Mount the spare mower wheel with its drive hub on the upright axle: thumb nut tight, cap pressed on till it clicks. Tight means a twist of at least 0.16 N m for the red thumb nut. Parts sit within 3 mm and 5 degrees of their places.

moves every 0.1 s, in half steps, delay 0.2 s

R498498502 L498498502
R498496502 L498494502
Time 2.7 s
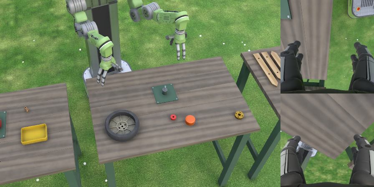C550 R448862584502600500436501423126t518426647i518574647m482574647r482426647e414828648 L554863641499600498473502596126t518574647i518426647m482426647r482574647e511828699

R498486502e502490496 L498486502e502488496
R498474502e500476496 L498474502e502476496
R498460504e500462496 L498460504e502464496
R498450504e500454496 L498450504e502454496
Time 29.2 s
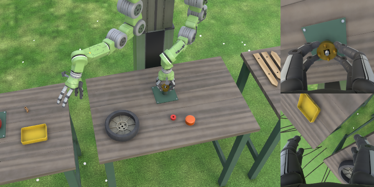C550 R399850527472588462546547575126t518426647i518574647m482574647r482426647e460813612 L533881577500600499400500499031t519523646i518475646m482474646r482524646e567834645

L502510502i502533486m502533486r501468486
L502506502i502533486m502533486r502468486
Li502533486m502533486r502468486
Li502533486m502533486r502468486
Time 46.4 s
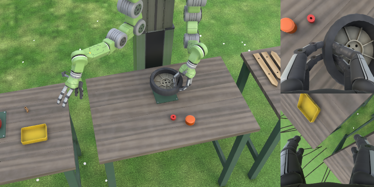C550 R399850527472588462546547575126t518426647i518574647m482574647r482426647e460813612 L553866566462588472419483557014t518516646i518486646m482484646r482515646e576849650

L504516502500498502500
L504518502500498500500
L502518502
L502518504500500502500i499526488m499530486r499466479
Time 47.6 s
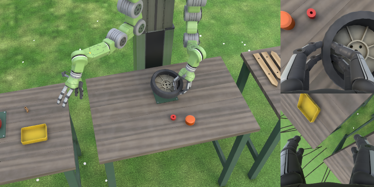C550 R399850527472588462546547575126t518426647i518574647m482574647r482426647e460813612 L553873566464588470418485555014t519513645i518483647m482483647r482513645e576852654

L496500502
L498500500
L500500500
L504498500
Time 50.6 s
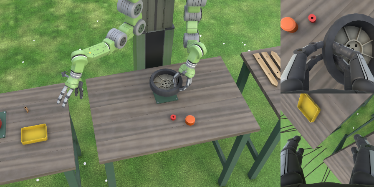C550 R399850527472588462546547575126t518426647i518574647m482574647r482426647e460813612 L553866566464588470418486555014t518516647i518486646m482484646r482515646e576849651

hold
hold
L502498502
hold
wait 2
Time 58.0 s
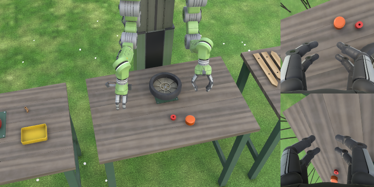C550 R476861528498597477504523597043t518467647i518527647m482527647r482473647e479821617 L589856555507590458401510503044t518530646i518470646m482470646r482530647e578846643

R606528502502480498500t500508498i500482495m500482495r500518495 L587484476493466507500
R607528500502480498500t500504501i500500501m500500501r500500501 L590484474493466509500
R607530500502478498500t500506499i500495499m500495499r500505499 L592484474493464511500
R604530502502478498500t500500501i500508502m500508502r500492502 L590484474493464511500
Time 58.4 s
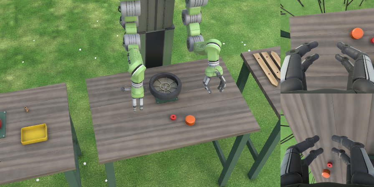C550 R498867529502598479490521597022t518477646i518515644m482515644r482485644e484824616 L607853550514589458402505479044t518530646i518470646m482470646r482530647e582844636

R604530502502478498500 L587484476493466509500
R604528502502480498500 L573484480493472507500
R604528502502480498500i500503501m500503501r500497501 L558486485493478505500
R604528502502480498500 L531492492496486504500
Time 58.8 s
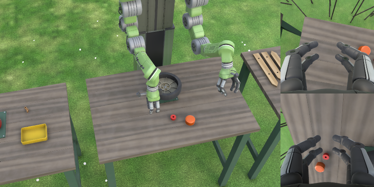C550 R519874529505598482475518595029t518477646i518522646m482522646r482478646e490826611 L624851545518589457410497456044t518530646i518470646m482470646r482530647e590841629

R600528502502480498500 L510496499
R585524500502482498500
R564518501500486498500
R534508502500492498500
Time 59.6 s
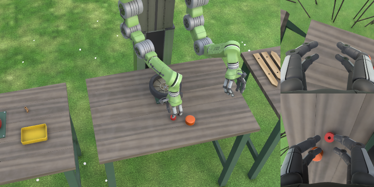C550 R545881529508599486459516590030t518477647i518523647m482523647r482477647e500826604 L629850544519588457413495451044t518530646i518470646m482470646r482530647e591840627

hold
R496498502 L498498502
L496498502
R496498502
hold
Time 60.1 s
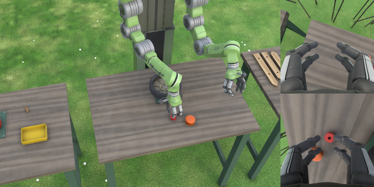C550 R545881529508599486459516590030t518477647i518523647m482523647r482477647e500826605 L629850544519588457413495451044t518530646i518470646m482470646r482530647e591840627

hold
hold
R500504500506504503500
R502508500513508506500
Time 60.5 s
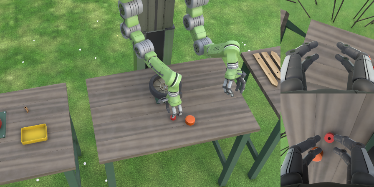C550 R544881529508599486459516590030t518477647i518523647m482523647r482477647e500826604 L628850544519588457413495451044t518530646i518470646m482470646r482530647e591840627

R504512498517510510500 L498498500
R504514498519510510500
R502522500515508508500
R500530500
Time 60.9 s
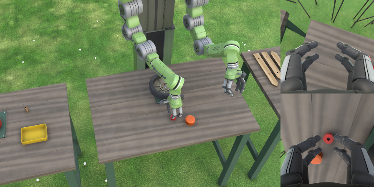C550 R545883529502600496464504593030t518477647i518523647m482523647r482477647e504823598 L628850544519588457413495451044t518530646i518470646m482470646r482530647e591840627

R498538502502502500500
R498536502
R498524504
hold
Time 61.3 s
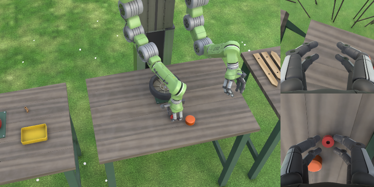C550 R545891529500600500466500594030t518477647i518523647m482523647r482477647e506824595 L628850544519588457413495451044t518530646i518470646m482470646r482530647e591840627

hold
Rt500503500i500497500m500497500r500503500
Rt500505500i500495500m500495500r500505500
Rt500505500i500495500m500495500r500505500
Rt500505500i500495500m500495500r500505500
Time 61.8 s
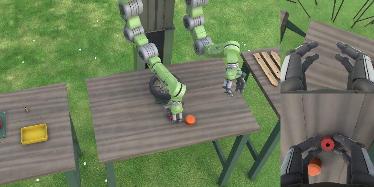C550 R545892529500600500466500594027t518479647i518522647m482522647r482478647e505825596 L628850544519588457413495451044t518530646i518470646m482470646r482530647e591840627

Rt500505500i500495500m500495500r500505500
Rt500505500i500495500m500495500r500505500
Rt500505500i500495500m500495500r500505500
Rt500505500i500494500m500495500r500505500
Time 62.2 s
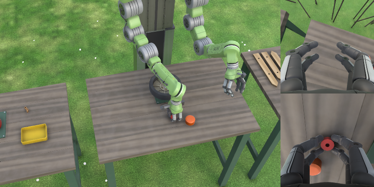C550 R545892529500600500466500594015t518485647i518516647m482516647r482484647e505825596 L628850544519588457413495451044t518530646i518470646m482470646r482530647e591840627

Rt500501499i500498499m500498499r500502499
Rt500505497i500491496m500491496r500509496
Rt500511495i500484493m500484493r500516493
Rt500514494i500480491m500480491r500520491
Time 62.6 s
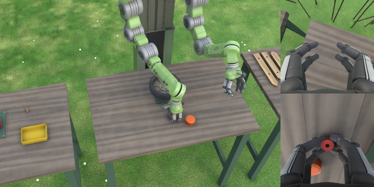C550 R545892529500600500466500594010t518487647i518514647m482513647r482487647e505825596 L628850544519588457413495451044t518530646i518470646m482470646r482530647e591840627

Rt500509497i500487495m500487495r500513495
Rt500508497m500488495
hold
Ri500487494
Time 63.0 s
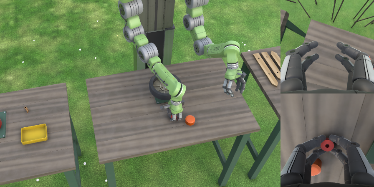C550 R545892529500600500466500594007t519489646i518512646m482511646r482488646e505825596 L628850544519588457413495451044t518530646i518470646m482470646r482530647e591840627

hold
R498494502e502488496 Le497490506
R498470504500494500500
R497440508500488500500
R496414516500482500500
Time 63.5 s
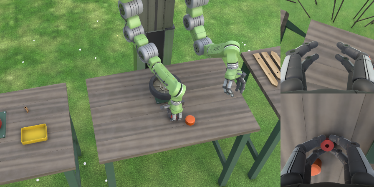C550 R545891529500600500466500594007t519489646i518512646m482511646r482488646e505822596 L628849543519588457413495451044t518530646i518470646m482470646r482530647e591839628

R496396520500476500500t499509496i500486494m500487494r500514494
R492398533500472500500t499510495i500484493m500485493r500516492
R490414549500468502500t499511494i500483492m500483492r500518491
R487444563502464502500t500512494i500482491
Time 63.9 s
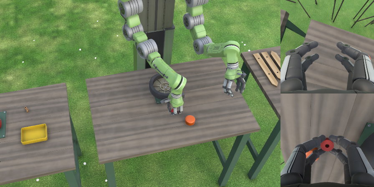C550 R545874532501600499453501588007t519489646i518512646m482511646r482488646e504816599 L628850544519588457413495451044t518530646i518470646m482470646r482530647e591839628

R486468569502460502500e481496546
R483488575502458500500m500482492e476514554
R485496581502458500500e473526557 Le500500496
R484498585502460500500
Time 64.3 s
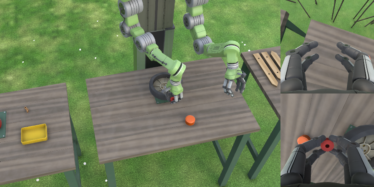C550 R542863544500600499432501574006t519490645i518512646m482511646r482489646e499815610 L628850544519588457413495451044t518530646i518470646m482470646r482530647e591839628

R482498586502460500500
R482500586502460502500
R482502584502458502500
R484500585502458500500
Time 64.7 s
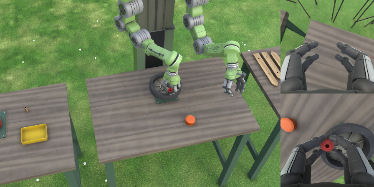C550 R539863560501600499414501552006t519490645i518512646m482511646r482489646e492820622 L628850544519588457413495451044t518530646i518470646m482470646r482530647e591839628

R484500583502460500500
R486506571502468500500
R488514555502476502500
R492526535502486500500
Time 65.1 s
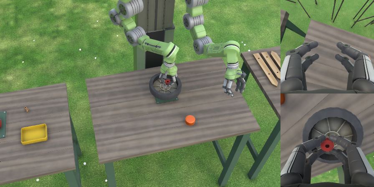C550 R535863577500600499403501526006t519490645i518512646m482511646r482489646e485824633 L628850544519588457413495451044t518530646i518470646m482470646r482530647e591839628

R496534520t499507497i501488495m501488495r501512495
R499528508i501488495m501488495r501512495
R500510504i501488495m501488495r501513495
Ri501488495m501488495r501513495
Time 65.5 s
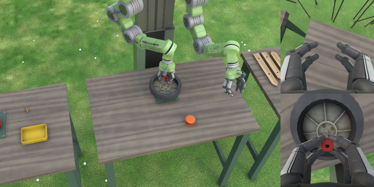C550 R534869583500600500402500518006t519489646i518512646m482511646r482488646e482828636 L628850544519588457413495451044t518530646i518470646m482470646r482530647e591839628

hold
hold
hold
R498502500
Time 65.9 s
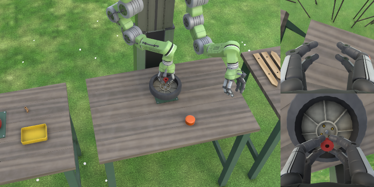C550 R534869583500600500402500518007t519489646i518512646m482511646r482488646e482828636 L628850544519588457413495451044t518530646i518470646m482470646r482530647e591839628

R498504496
R497504492
R497504490
R497504490
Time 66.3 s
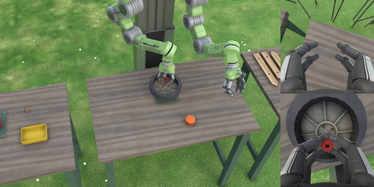C550 R534870582500600500402500518007t519489646i518512646m482511646r482488646e483828636 L628850544519588457413495451044t518530646i518470646m482470646r482530647e591839628

R497504492
R497504492
R497504492
R497506492
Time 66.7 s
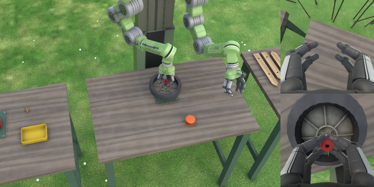C550 R534871580500600500402500518007t519489646i518512646m482511646r482488646e483828635 L628850544519588457413495451044t518530646i518470646m482470646r482530647e591839628

R497508494
R497508494
R498508496
R498510498
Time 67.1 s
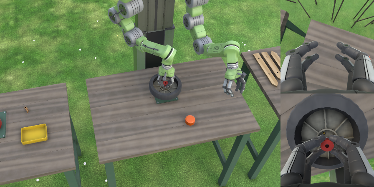C550 R533873578500600500402500518007t519489646i518512646m482511646r482488646e484829634 L628850544519588457413495451044t518530646i518470646m482470646r482530647e591839628

R498510502
R498510502
R500510502
Rt499509496i501486494m501486494r501515493
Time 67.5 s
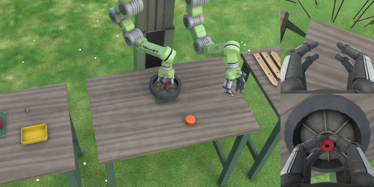C550 R533875577500600500402500518007t519489646i518512646m482511646r482488646e484831634 L628850544519588457413495451044t518530646i518470646m482470646r482530647e591839628

R498498502t499511496i501484493m501484493r501517492
Rt499511495i501483492m501484492r501518491
Ri501483493m501484493r501518492
Ri501483493m501484493r501518492
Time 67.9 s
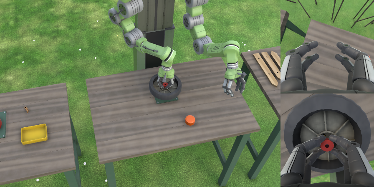C550 R533875577500600500402500518006t518489646i518512646m482511646r482488646e484830634 L628850543519588457413495451044t518530646i518470646m482470646r482530647e591839628

Ri501483492m501484492r501517492
hold
R498500502500510500500t499508497i501488495m501489495r501513495
R500500504500546500500i501488496m501489496r501513495
R498500504500584500500i501488495m501488495r501513494
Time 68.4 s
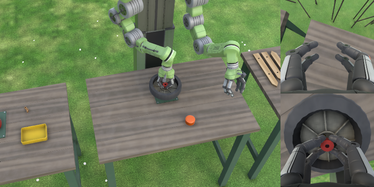C550 R533875577500600500402500520006t518489646i518512646m482511646r482488646e484831634 L628850544519588457413495451044t518530646i518470646m482470646r482530647e591839628

R498500502500606500500t500510496i501486494m501486494r501515494
R498500502500612500500t500511495i501484493m501484493r501516493e504512496
R500500502500612500500t500512494i501483492m501482492r501518491
R498500504500610500500i501483492m501482492r501518491e502504496
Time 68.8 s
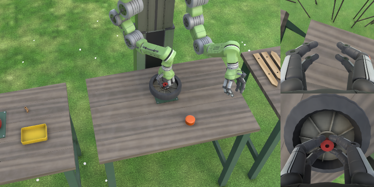C550 R533875577500600500435500576006t519489646i518512646m482512646r482489646e484834633 L628850544519588457413495451044t518530646i518470646m482470646r482530647e591839628

R498500502500610500500i501483492m501483492r501518491e502500498
R500500502500610500500i501483492m501483492r501518492e500496498
R498500502500610500500e502498498
R498500502500610500500e502500498
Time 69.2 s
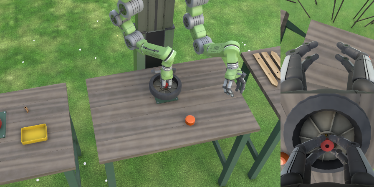C550 R533875577500600500507500600006t519490646i518512646m482511646r482489646e485834633 L628850543519588457413495451044t518530646i518470646m482470646r482530647e591839628

R498500502500610500500e502500498
R498500502500610500500e500500498
R498500502500610500500e500500498
R498500502500610500500i501483492m501483492r501518492e500502498
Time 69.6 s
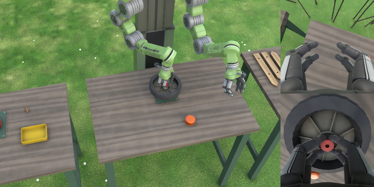C550 R533875577500600500575500566006t519490646i518512646m482511646r482489646e485834633 L628850544519588457413495451044t518530646i518470646m482470646r482530647e591839628

R498500502500610500500i501483492m501483492r501518492e500500500
R498500502500610500500i501483492m501483492r501518492e500500500
R498500502500610500500i501482492m501483492r501518492e500500500
R498500502500612500500i501483492m501483492r501518492e500502500
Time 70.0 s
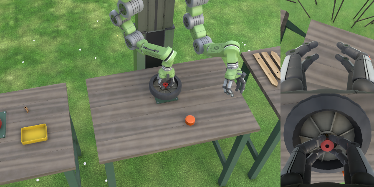C550 R533875577499600500600501496006t519490646i518512646m482511646r482489646e485834633 L628850544519588457413495451044t518530646i518470646m482470646r482530647e591839628

R498500502500612498500i501483492m501483492r501518492e500502500
R498500502500610500500i501482492m501483492r501518492e498500502
R498500502500610500500i501483492m501483492r501518492
R500500502500610500500i501482492m501483492r501518492e502514498
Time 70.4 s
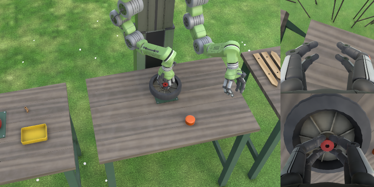C550 R533875577500600501568500427006t519490646i518512646m482511646r482489646e485834633 L628850544519588457413495451044t518530646i518470646m482470646r482530647e591839628

R498500502500610500500i501482492m501483492r501518492
R498500502500600500500i501483492m501483492r501518492
R498500502500564500500i501482492m501483492r501518492
Rt499512495i501482492m501483492r501518492
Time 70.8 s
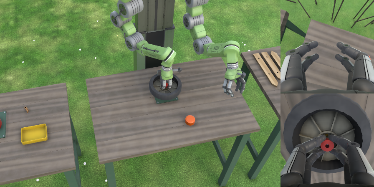C550 R533875577500600501500501400006t519490646i518512646m482511646r482489646e486837632 L628850544519588457413495451044t518530646i518470646m482470646r482530647e591839628

R498500502500504500500i501482492m501483492r501518492
Rt499507497i502488495m502489495r502512495
Rt499508497i502487495m502488495r502513495
R498498502t499511495i502484493m502484493r502516492
R498494502t499512495i502482492m502482492r502518492
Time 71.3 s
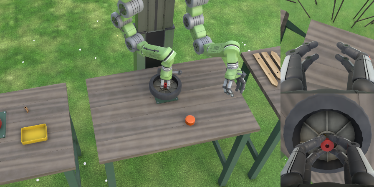C550 R533875577500600501489501401006t519489646i518512646m482511646r482489646e486838632 L628850544519588457413495451044t518530646i518470646m482470646r482530647e591839628

R498492502t499509496i501487494m501487494r501513494
R498490502t500502499i500496499m500496499r500504499
Rt500499500i500501500m500501500r500499500
Rt500499500i500501500m500501500r500499500
Rt500498499i500502499m500502499r500498499
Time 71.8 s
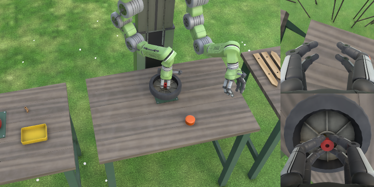C550 R533874577500600501489501401009t519488646i518513647m482513647r482487647e486838632 L628850543519588457413495451044t518530646i518470646m482470646r482530647e591839628

Rt500498499i500502499m500502499r500498499
Rt500494500i500506500m500506500r500494500
R500500502t500492501i500508500m500507501r500493501
Ri500506501
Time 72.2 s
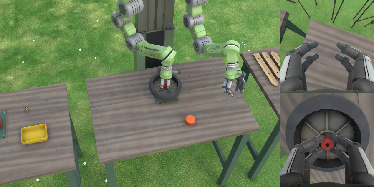C550 R533874577500600500489501401016t519484646i518517646m482516646r482484646e486837632 L628850544519588457413495451044t518530646i518470646m482470646r482530647e591839628

Ri500502500
R498500502498490500500
R498500502498450500500m500501500r500499500
R498500502500410500500e496478504 Le500502498
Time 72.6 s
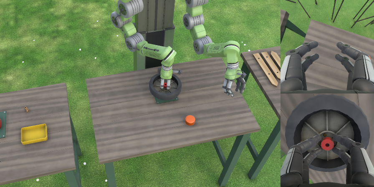C550 R533874577500600500491500400027t519478647i518522647m482521647r482479647e486837632 L628850544519588457413495451044t518530646i518470646m482470646r482530647e591839628

R500498502500390500500
R500498502500386500500
R500500502500386500500
R498498502500384500500
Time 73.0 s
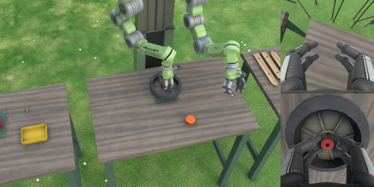C550 R533874577500600500557500418027t519478647i518522647m482522647r482478647e485833633 L628850544519588457413495451044t518530646i518470646m482470646r482530647e591839628

R498498502500384500500
R498498502500384500500e500494500
R500500502500384500500
R500498500500384500500e500500498
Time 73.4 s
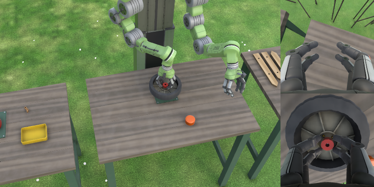C550 R533874578500600500599500485027t519478647i518522647m482522647r482478647e484830634 L628850544519588457413495451044t518530646i518470646m482470646r482530647e591839628

R500498502500384500500e500500498
R498500502500386500500e500504500
R498500502500386500500
R498500502500386500500e500498500
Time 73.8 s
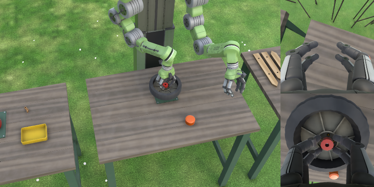C550 R534874577500600500579500562027t519478647i518522647m482522647r482478647e484830634 L628850543519588457413495451044t518530646i518470646m482470646r482530647e591840627

R500498502500384500500e500504498 Le500494502
R500498502500384500500e502506498
R500498502500384500500
R498502502500384500500e500496500
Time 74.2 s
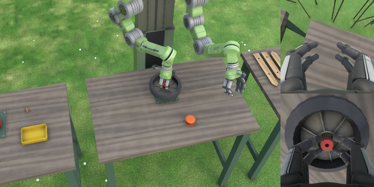C550 R534873577500600500510500600027t519478647i518522647m482522647r482478647e484830634 L628849543519588457413495451044t518530646i518470646m482470646r482530647e591839628

R498498502500384500500e500502500
R498498502500384500500e500504500
R498498502500384500500e500500500
R500500502500384500500t500504500i500497500m500496500r500504500e500500500
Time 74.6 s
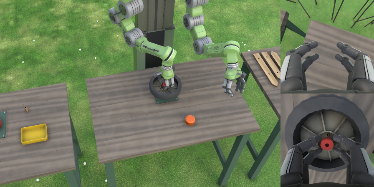C550 R533874577500600500434500575027t519478647i518522646m482522647r482478647e484830634 L628850544519588457413495451044t518530646i518470646m482470646r482530647e591840628

R500500502500384498500t500505500i500495500m500495500r500505500e500504500
R500500502500384498500t500505500m500495500r500505500e500502500
R498500502500386500500t500505500i500495500m500495500r500506500e500500500
R498500502500390500500t500505500i500495500m500495500r500506500e500498500
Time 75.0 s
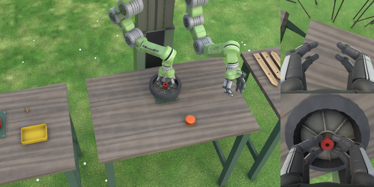C550 R534874577500600500400500504019t519483647i518518647m482517647r482483647e484830634 L628850544519588457413495451044t518530646i518470646m482470646r482530647e591840628

R498502502500416500500t500505500i500498500m500495500r500506500
R498502502500448500500t499500500i500501500m500499500r500506500e500502500
R498500502500482500500t499501499i500498499m500498499r500502499
R498500502500516500500t499507497i500490496m500490496r500509496
